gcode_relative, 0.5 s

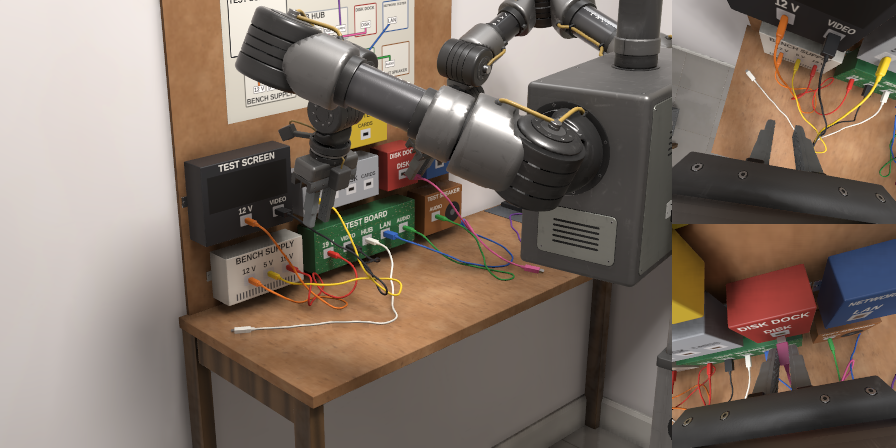R 586 -217 192, 57 -10 -81, -18 -98 0, 15. L 537 159 214, 26 -3 -96, -9 -100 0, 26. Base. Camera -489 1357 780, 60 -73 -35, -78 -63 -2

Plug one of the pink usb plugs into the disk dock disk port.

T1 G91 G1 X12.5 Y-1.5 Z-0.2 A0.0 B0.0 C0.0 S7.8
